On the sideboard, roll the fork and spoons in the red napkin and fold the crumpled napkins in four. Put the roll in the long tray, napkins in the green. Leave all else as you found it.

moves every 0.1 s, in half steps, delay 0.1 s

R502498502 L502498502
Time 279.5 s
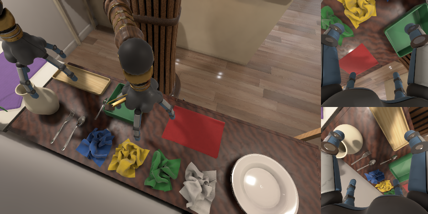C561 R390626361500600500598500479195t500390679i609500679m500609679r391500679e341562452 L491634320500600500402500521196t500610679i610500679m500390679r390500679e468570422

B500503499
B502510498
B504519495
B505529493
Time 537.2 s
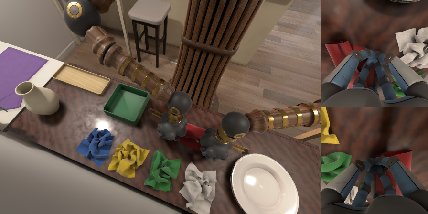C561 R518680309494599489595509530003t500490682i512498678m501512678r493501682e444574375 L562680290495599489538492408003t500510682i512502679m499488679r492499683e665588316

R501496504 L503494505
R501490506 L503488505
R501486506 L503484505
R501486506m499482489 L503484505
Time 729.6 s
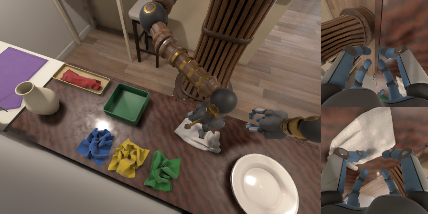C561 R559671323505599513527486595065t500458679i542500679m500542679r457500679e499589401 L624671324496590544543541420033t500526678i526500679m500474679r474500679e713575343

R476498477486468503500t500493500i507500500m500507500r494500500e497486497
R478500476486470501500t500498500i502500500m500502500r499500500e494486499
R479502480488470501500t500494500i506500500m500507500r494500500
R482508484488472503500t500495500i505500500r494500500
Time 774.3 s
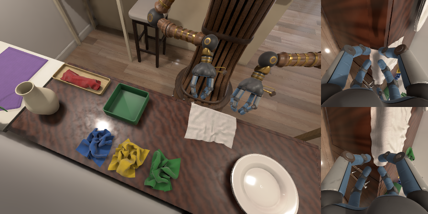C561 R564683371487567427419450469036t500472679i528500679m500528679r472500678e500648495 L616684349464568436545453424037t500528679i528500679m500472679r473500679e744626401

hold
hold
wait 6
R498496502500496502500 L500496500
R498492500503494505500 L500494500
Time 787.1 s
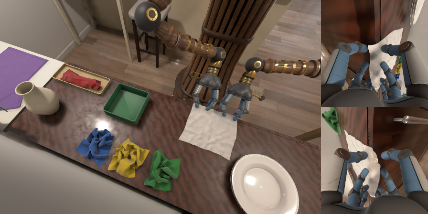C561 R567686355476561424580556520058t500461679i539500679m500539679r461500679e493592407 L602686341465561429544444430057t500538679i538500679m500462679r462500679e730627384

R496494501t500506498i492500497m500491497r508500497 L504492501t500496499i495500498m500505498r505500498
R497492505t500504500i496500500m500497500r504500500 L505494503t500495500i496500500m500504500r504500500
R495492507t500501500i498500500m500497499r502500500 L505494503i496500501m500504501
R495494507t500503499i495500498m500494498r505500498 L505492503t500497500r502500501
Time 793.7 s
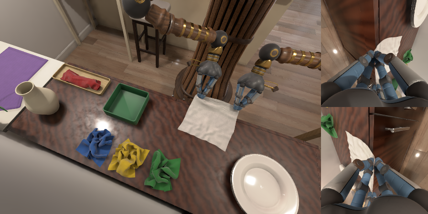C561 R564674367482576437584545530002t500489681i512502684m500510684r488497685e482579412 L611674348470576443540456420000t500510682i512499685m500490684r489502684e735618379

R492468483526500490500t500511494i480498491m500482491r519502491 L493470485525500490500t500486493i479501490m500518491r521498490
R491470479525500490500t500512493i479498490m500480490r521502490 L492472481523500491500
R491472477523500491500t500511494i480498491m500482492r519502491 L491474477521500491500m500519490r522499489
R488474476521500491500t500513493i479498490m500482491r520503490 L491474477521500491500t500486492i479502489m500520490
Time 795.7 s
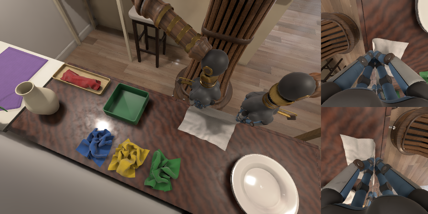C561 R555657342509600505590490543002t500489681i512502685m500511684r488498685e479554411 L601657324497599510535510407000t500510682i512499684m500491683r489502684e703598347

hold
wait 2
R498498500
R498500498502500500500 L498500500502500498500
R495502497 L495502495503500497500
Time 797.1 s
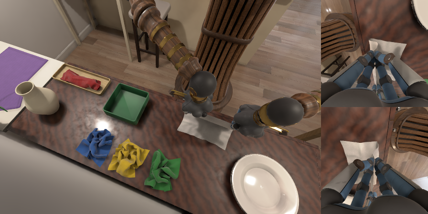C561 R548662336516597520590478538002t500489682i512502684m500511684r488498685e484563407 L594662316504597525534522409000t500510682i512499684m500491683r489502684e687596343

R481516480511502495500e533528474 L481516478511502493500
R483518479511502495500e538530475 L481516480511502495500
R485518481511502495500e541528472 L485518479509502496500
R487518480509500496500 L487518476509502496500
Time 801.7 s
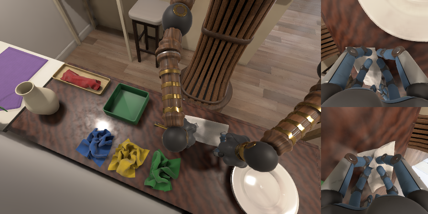C561 R536677315526588540588461528019t500481677i517500676m500521676r480500676e521582387 L583674294509595530531526409025t500522679i522500679m500478679r478500678e655589341

R494496491495500503500t500503499 L502484502495500503500
R496496491495500503500 L500486502495500503500
R494492493495500503500 L502490502
R495490495494500501500t500501500i499500500m500500501r500500501 L500494502498500500500
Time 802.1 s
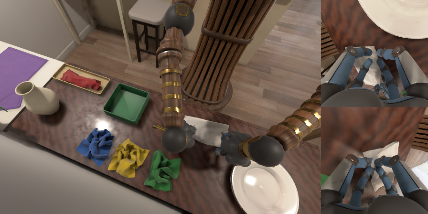C561 R535677312525590537588463529010t500485676i512500674m500515674r486500674e524582386 L582671293507597525531521407025t500522679i522500679m500478679r478500678e660589340

R494486499492500502500t500499501i501500501m500502502r498500502
R497482503493500504500t500498501i503500502m500503502r496500502
R497480503493500504500t500498501m500503502r496500502
R498482502494500501500t500498501i503500502m500503502r496500502e489484505
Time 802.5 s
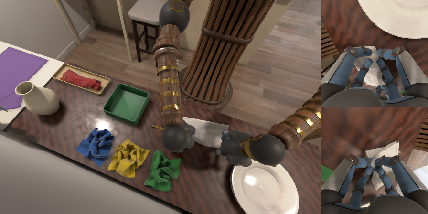C561 R533675310523592532589467531012t500485676i513500675m500516675r485500675e518579388 L583670293507597524531521407025t500522679i522500679m500478679r478500678e661589340

R498482502494502501500t500498501i503500502m500503502r497500502
R498484502t500495502i507500503m500504503r496500503
R499488504498500500500m500503502r497500502
hold
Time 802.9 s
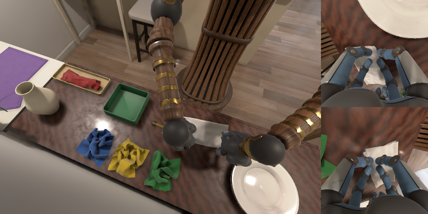C561 R533672309522593529590469532019t500481678i517501678m500520678r480500678e511575390 L583670293507597524531521407025t500522679i522500679m500478679r478500678e661589340

R501494504498500500500
hold
R501498504
hold
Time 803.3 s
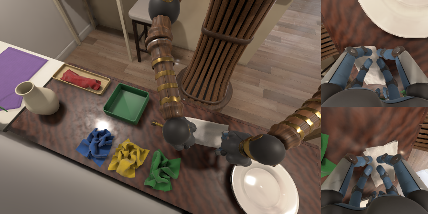C561 R532671309521594528590470533023t500479679i521501679m500522679r479500679e510574390 L582670293507597524531521407025t500522679i522500679m500478679r478500678e661589340

R501498504
hold
hold
R500498502
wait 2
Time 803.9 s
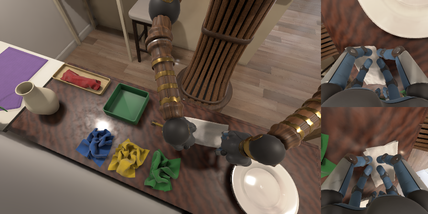C561 R532671309521594528590470532023t500479679i521501679m500522679r479500679e510574390 L582670293507597524531521407025t500522679i522500679m500478679r478500678e661589340

hold
R503498505500502500500t500499500i501499500m500501500r499500500 L506496507498500502500
R503498505500506500500t500497500i503499500m500502500r497500500 L512494510495498505500t500502500i501500500m500499500r499500500e526500496
R508496507498510502500i503500500m500503500 L523492513493496508500
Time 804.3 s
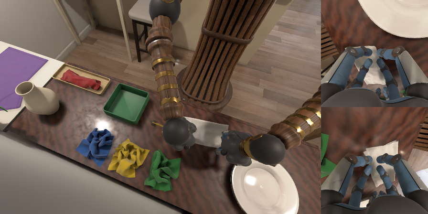C561 R533671309522594528590470532024t500478679i521500679m500522679r478500679e510574390 L583670293506597523530521407025t500522679i522500679m500478679r478500678e662589340

R512496506499514504500 L531488518490496510500t500503500i503500500m500497500r497500500
R514498507499518504500t500497500i504500500m500504500r496500500 L540488522489494515500
R516498509499522506500i503500500m500502500r497500500 L546486524487494517500t500502500i503500500m500497500r497500500
R514498509499522506500t500495500i505500500m500505500r495500500 L547484526485494518500t500503500i503500500m500497500r497500500
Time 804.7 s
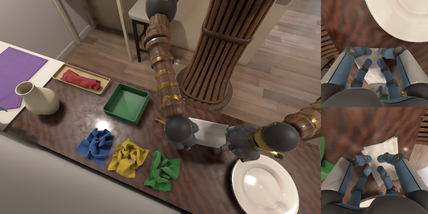C561 R534671309522594525593472524029t500476679i524500679m500524679r476500679e507573392 L588669296499599517532516407029t500524679i524500679m500476678r476500678e680592341

R514498507497520505500t500498500i502500500m500502500r498500500 L546486531485492518500i503500500m500497500r497500500
R514498507497520505500t500495500i505500500m500505500r495500500e494494501 L544488531487492517500t500503500i504500500m500496500r496500500
R514498507499522504500t500498500i503500500m500503500r497500500e498492498 L542490534487494515500t500503500
R513498505499522504500t500494500i506500500m500506500r494500500 L539494538484498512500i503500500m500497500e575526541
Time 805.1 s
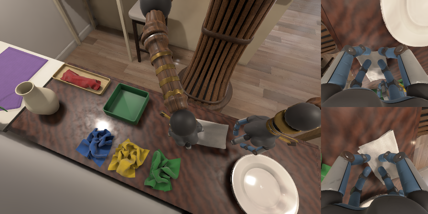C561 R538671310521596520597477507038t500471679i529500679m500529679r471500679e502571394 L599665302483599503536509407036t500528679i528500679m500472678r472500678e703599348

R514500507499522506500t500498500i503500500m500503500r498500500 L536498543481504508500t500502500r498500500e566522541
R514498507499522506500t500494500i506500500m500506500r494500500 L532500544481506506500e558518540
R514498507499520504500t500498500i503500500m500503500r497500500 L528504545480508504500t500502500i502500500m500498500r498500500
R514498507497520505500t500494500i506500500m500506500r493500500 L525504548480510502500
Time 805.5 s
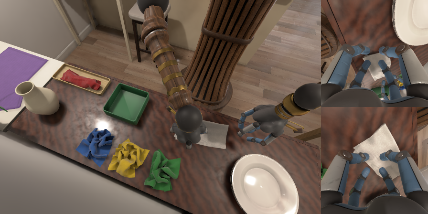C561 R541671311520597516598482490048t500466679i534500679m500534679r466500679e500568395 L607665310476596490534498406042t500531679i530500679m500470678r470500678e720605358

R514500507497522505500t500498500i503500500m500503500r497500500 L525506550482510502500i502500500r498500500
R514498507499522506500t500494500i506500500m500506500r494500500 L525508550482508502500t500501500
R514498507499522506500t500498500i503500500m500503500r498500500 L523506548480508504500t500501500i501500500m500498500r498500500
R516500507499520504500t500494500i506500500m500506500r494500500 L525506548480508504500t500501500i501500500
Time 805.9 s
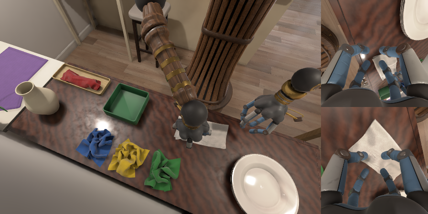C561 R545671312517598512595486474059t500461679i539500679m500539679r461500679e498567396 L613666320472593477528484405045t500532679i532500679m500468678r468500678e731609368

R512500506499520504500t500498500i502500500m500503500r497500500 L525508548482508502500t500502500i502500500
R513498505499520504500t500494500i506500500m500506500r494500500 L523508548482508502500t500501500
R514498507497522507500t500498500i503500500m500502500r498500500e505488495 L523506548480508502500t500501500m500499500r499500500
R514498507497522507500t500494500i507500500m500506500r494500500e505488495 L522506544482508502500
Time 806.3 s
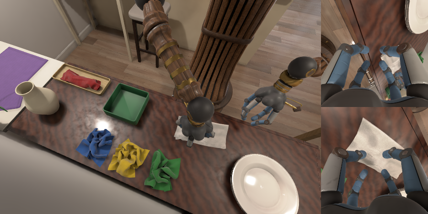C561 R548672313515598509590490459069t500456679i544500679m500544679r456500679e497565396 L618668330468588465522471407048t500534679i534500679m500466678r467500678e742612380

R516498507499520504500t500498500i502500500m500502500r497500500e510492492 L518504535486506503500
R514500507499520504500t500494500i506500500m500507500r493500500 L512502524492504502500
R513498505499522506500t500498500i502500500m500503500r498500500 L505500515496504501500
R513500505499522506500t500494500i507500500m500507500r494500500 L502502508498502500500
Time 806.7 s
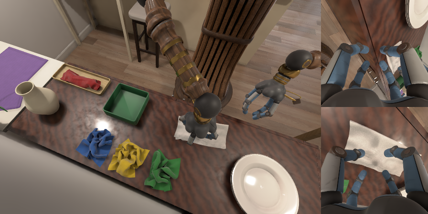C561 R551672313512599506584493446078t500451679i549500679m500548679r451500679e498561396 L622669337464583457519461410049t500534679i534500679m500466678r466500678e749613390

R513500505499522504500t500498500i502500500m500502500r498500500
R514500507499522504500t500493500i507500500m500506500r493500500 L498498502
R514498507497520507500t500498500i502500500m500502500r498500500
R516498507497520507500t500494500i507500500m500507500r493500500e518486488
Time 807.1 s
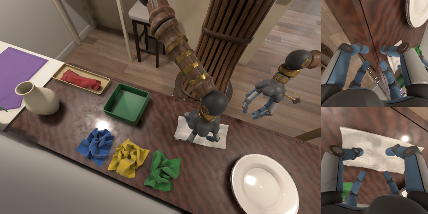C561 R554672314508600503572496430090t500445679i555500679m500555679r445500679e499560395 L622669338464582456518460410049t500534679i534500679m500466678r466500678e750613391

R516498507499520504500t500498500i502500500m500502500r498500500
R514498507499520504500t500494500i507500500m500507500r493500500
R514500507499520506500t500498500i502500500m500502500r498500500
R512498506499520506500t500494500i506500500m500506500r494500500
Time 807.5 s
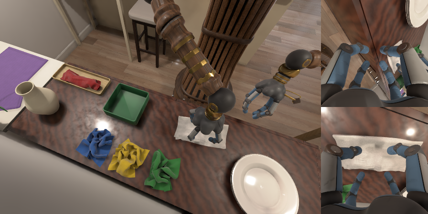C561 R558672315504600501560498420100t500440679i560500679m500560679r440500679e502557393 L623669338464582456518460410049t500534679i534500679m500466678r466500678e750613391

R512498506499516504500
R507498505498510502500
hold
R498498502500502500500
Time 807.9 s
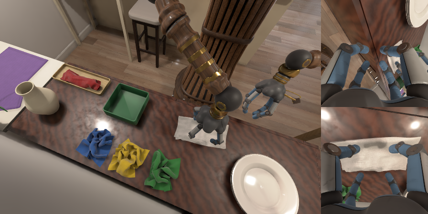C561 R560672316500600500549500413111t500435679i565500679m500565679r435500679e504555391 L623669338464582456518460410049t500534679i534500679m500466678r466500678e750613391

hold
hold
hold
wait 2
R498500500
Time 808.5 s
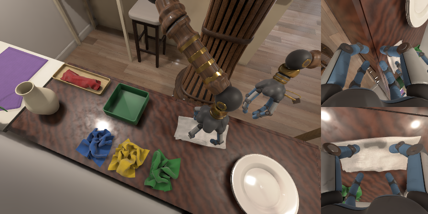C561 R560672316500600500549500413111t500434679i565500679m500565679r435500679e504555391 L622669338464582456518460410049t500534679i534500679m500466678r466500678e750613391

hold
R498498502
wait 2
R499502504
R499508504
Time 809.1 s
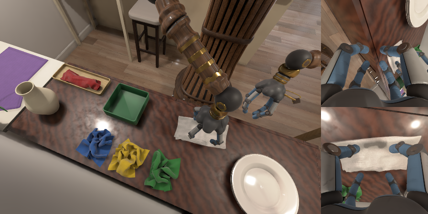C561 R560672315500600500549500413111t500434679i565500679m500565679r435500679e504556391 L622669338464582456518460410049t500534679i534500679m500466678r466500678e750613391

R501516504500498500500
R501522504500496500500e513514493
R501524506500496500500
R501520504498496500500
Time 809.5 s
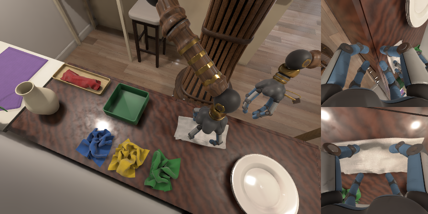C561 R560675316500600500550500413111t500434679i565500679m500565679r435500679e505557391 L622669338464582456518460410049t500534679i534500679m500466678r466500678e750613391

R499516504
R499510504
R498506502
R498504502
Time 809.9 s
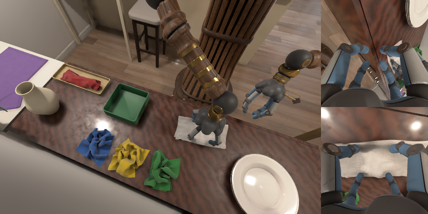C561 R560680316500600500552500414111t500434679i565500679m500565679r435500679e506560391 L622669338464582456518460410049t500534679i534500679m500466678r466500678e750613391

R498504502
hold
R498502502500500500500
hold
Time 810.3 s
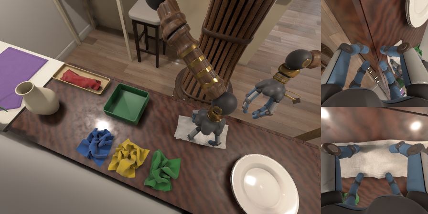C561 R560681316500600500552500414111t500434679i566500679m500565679r435500679e506560391 L623669338464582456518460410049t500534679i534500679m500466678r466500678e750613391

R499502504m500501500
hold
Rr499500500
hold
R498502502500496500500
R500502502500492500500m499501500
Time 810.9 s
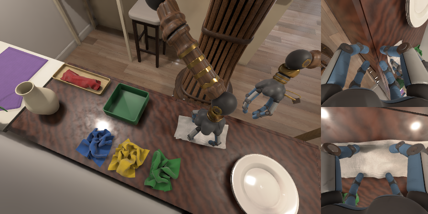C561 R560681316500600500552500414111t500434679i566500679m500565679r435500679e506561391 L622669338464582456518460410049t500534679i534500679m500466678r466500678e750613391

R501502504500488502500
R503502503500482502500
R503502503500476500500
R503502503500472500500m501501501e507506496
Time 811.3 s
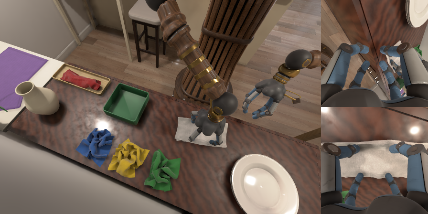C561 R561681316500600500561500421112t500434679i565501679m499566679r434500679e506561391 L623669338464582456518460410049t500534679i534500679m500466678r466500678e750613391

R502502502500472500500i501499500
R504502501500472500500
R503502503500472502500i501499500m502501500
R503502503500470502500e513504493
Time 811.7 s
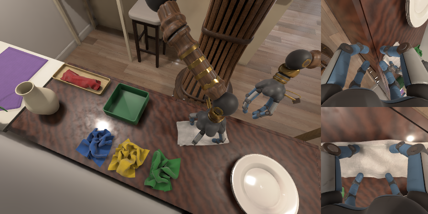C561 R562681315500600500577500436112t500434679i566500679m499566679r434500679e506562391 L622669338464582456518460410049t500534679i534500679m500466678r466500678e750613391

R505502503500470500500i500499500
R503502503500472500500m502501500
R503502503500472502500
R502502502500472502500i500499500
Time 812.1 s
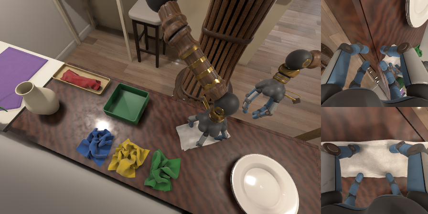C561 R562681315500600500589500454113t500434679i566500679m500566679r434500679e507562390 L623669338464582456518460410049t500534679i534500679m500466678r466500678e750613391

R503502503500472500500
R503502503500472500500m501500501e506504499
R503502503500472500500
R503502503500470502500
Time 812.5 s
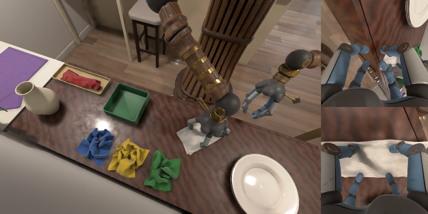C561 R563681315501600500596500471113t500434679i566500679m501566679r434500679e507562390 L622669338464582456518460410049t500534679i534500679m500466678r466500678e750613391

R503502505500470502500
R503502505500472500500
R501502506500472500500m500501500e507500496
R503502505500472502500
